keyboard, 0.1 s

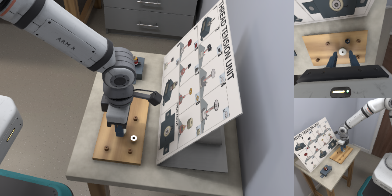R -39 669 443, 1 100 0, -11 1 -99, 37. Camera 718, 4 78 63, 100 -5 0

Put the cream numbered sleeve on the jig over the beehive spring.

> f4
